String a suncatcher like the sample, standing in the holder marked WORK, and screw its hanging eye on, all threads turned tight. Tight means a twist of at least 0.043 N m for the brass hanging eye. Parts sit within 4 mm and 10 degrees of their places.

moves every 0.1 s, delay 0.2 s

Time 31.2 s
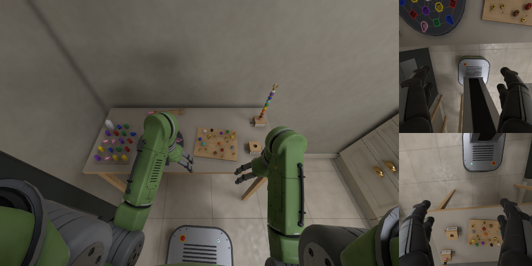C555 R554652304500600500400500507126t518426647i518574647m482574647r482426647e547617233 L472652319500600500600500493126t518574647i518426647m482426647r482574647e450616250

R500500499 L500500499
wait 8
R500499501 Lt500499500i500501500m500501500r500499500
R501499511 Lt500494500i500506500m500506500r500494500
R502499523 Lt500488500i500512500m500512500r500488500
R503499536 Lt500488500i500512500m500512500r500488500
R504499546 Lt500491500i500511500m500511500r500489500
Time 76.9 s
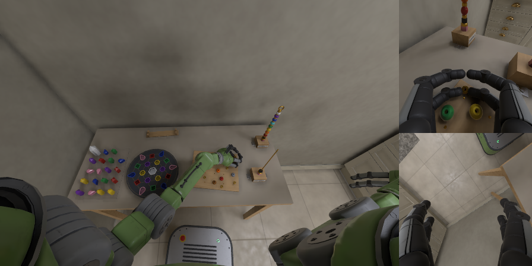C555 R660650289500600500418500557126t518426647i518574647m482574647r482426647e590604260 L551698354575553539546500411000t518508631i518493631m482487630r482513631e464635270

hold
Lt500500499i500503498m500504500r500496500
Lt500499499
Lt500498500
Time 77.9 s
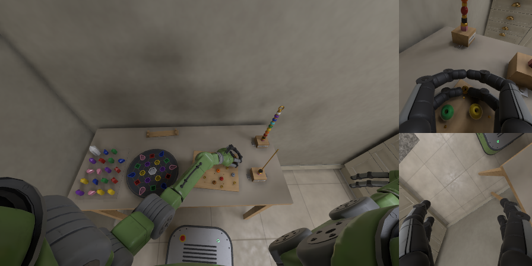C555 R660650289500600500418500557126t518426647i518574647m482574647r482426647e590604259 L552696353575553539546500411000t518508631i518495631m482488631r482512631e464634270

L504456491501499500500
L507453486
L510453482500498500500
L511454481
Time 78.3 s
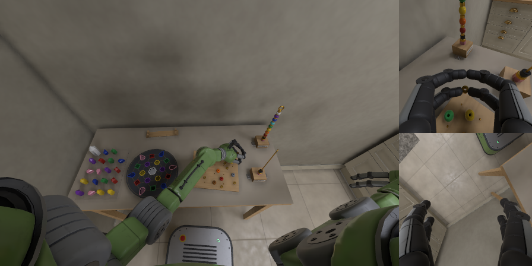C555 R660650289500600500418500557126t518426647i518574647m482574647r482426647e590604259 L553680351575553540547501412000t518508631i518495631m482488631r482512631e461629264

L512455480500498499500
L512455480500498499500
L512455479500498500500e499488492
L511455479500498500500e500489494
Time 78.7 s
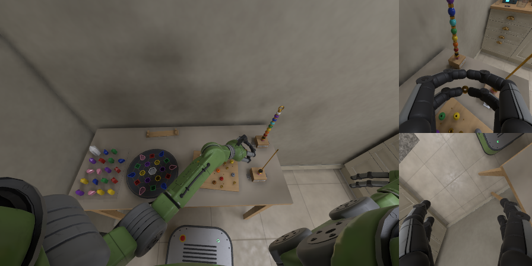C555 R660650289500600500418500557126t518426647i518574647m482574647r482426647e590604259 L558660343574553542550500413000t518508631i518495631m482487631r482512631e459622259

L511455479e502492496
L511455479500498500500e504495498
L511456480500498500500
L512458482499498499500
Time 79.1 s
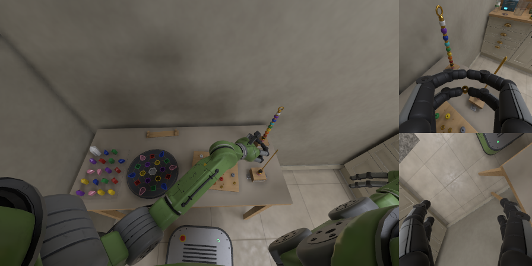C555 R660651289500600500418500557126t518426647i518574647m482574647r482426647e590604259 L563644335573553544552501414000t518508631i518495631m482487631r482512631e459620257

L513470486
L514484491500499500500
L510497497
L505504500
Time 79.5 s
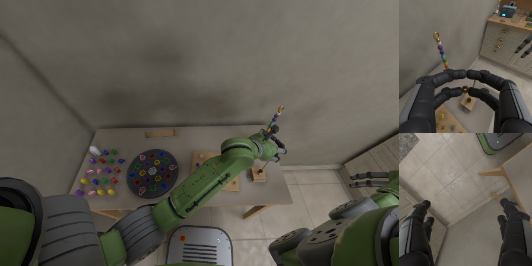C555 R660650289500600500418500557126t518426647i518574647m482574647r482426647e590604260 L569627328571553546554500416000t518508631i518495631m482487631r482512631e462616258

L502505500
hold
hold
hold
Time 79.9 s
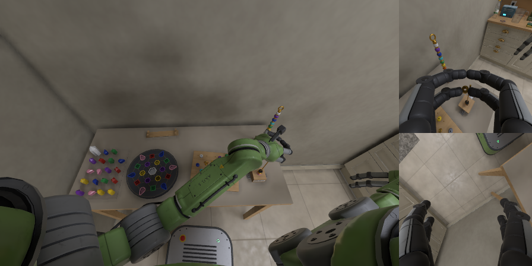C555 R660650289500600500418500557126t518426647i518574647m482574647r482426647e590604259 L572627328571553547555500416000t518508631i518495631m482487631r482512631e465615258

hold
L503500499
L508500498
Re501499500 L509500498e509505504
L507501498
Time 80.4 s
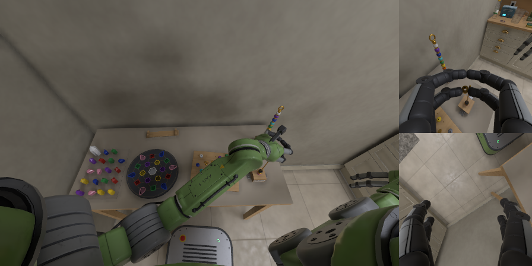C555 R660650289500600500418500557126t518426647i518574647m482574647r482426647e590604260 L573627328571553547555500416000t518508631i518495631m482487631r482512631e465615259

L503502498
L501502498
L500505499
L499506499
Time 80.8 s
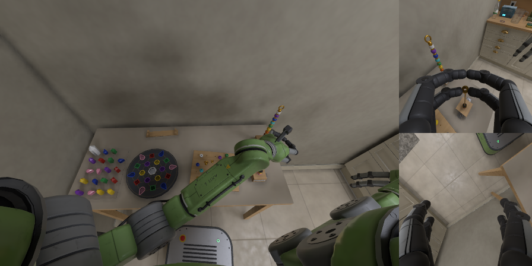C555 R660649289500600500418500557126t518426647i518574647m482574647r482426647e590603259 L576627327571553547555500416000t518508631i518495631m482487631r482512631e468616260

L499509499
L499513499
L500520500
L500527500
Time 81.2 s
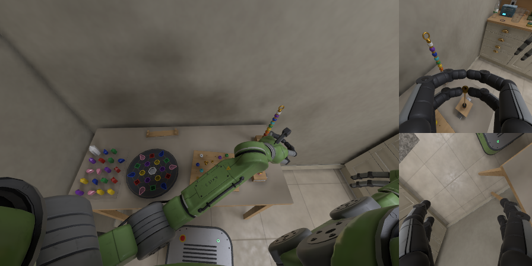C555 R660649289500600500418500557126t518426647i518574647m482574647r482426647e590603259 L577631327571553547555500416000t518508631i518495631m482487631r482512631e468617259

L499535500
L499542499
L499547499
L499549499
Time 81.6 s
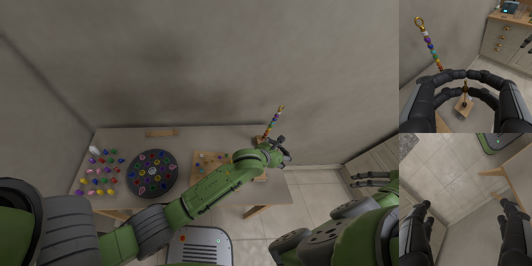C555 R660650289500600500418500557126t518426647i518574647m482574647r482426647e590603259 L577645328571553547555500416000t518508631i518495631m482487631r482512631e466622259

L498549499
L498548499
L498542499
L499534499
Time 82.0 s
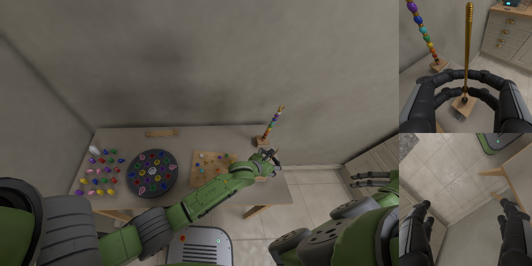C555 R660650289500600500418500557126t518426647i518574647m482574647r482426647e590603259 L577666328571553547555500416000t518508631i518495631m482487631r482512631e466628259

L499524499
L499515499
L499506499
hold
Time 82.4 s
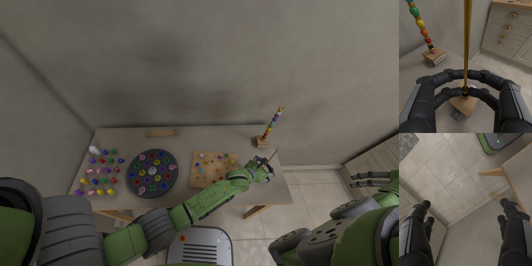C555 R660650289500600500418500557126t518426647i518574647m482574647r482426647e590603259 L577680328571553547555500416000t518508631i518495631m482488631r482512631e468630259

hold
hold
Lt500500499i500500499m500502498r500498498
Lt500506500i500494500m500498499r500502499
Lt500512501i500487500m500493499r500508499
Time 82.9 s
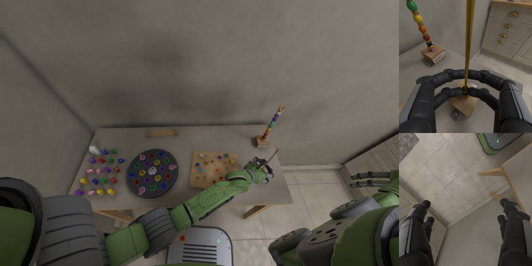C555 R660650289500600500418500557126t518426647i518574647m482574647r482426647e590603259 L577681328571553547555500416000t518508631i518495631m482487631r482512631e468631260

Lt500513501i500485500m500491500r500509500
Lt500509500
hold
hold
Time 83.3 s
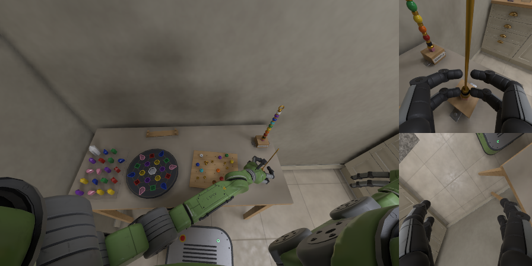C555 R660650289500600500418500557126t518426647i518574647m482574647r482426647e590603259 L577681328571553547555500416017t518518631i518485631m482483630r482518630e468631260

hold
hold
hold
L494498496
L486497490
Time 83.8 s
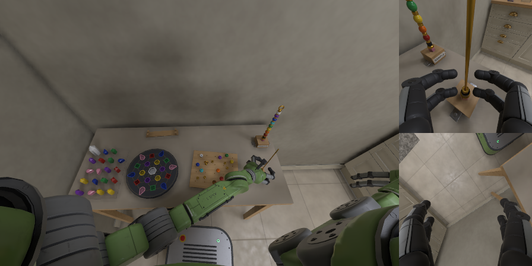C555 R660650289500600500418500557126t518426647i518574647m482574647r482426647e590603259 L577681328571553547555500416027t518522631i518479630m482478631r482521631e468631260

L475496486500499500500
L467494485500496500500
L458496489500492500500
L451499496500489499500
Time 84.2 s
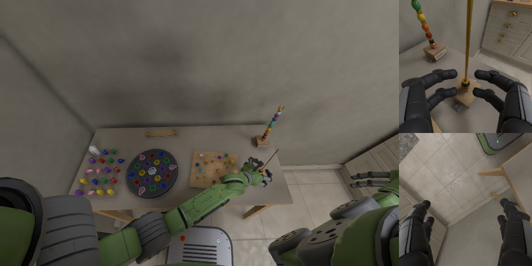C555 R660650289500600500418500557126t518426647i518574647m482574647r482426647e590603259 L569680324570553547556500417027t518522631i518479630m482478631r482521631e458631254

L448501501500486499500
L447501504501484500500
L449503505501483500500
L454507504500484500500
